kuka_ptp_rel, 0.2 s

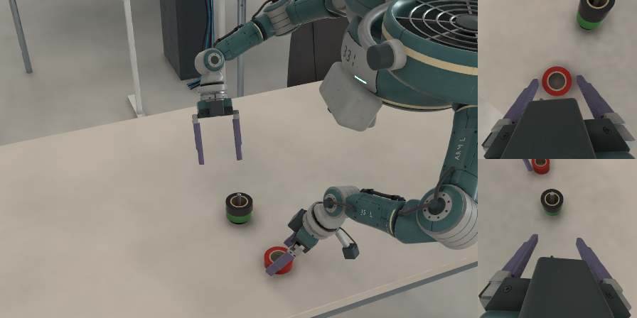R joints 26 59 -44 87 97 -63 -74, 330 -223 87, 10 56 -82, 98 -18 0, 80. L joints 49 43 -99 107 28 -41 38, 302 68 25, 32 -38 -87, -76 -64 0, 80. Torso joints 574. Camera 700 817 918, -30 -74 -60, -93 37 0

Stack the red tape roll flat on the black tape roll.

L: PTP_REL {A1 -0.51, A2 -0.78, A3 -0.02, A4 -1.62, A5 -0.20, A6 0.84, A7 -0.18}
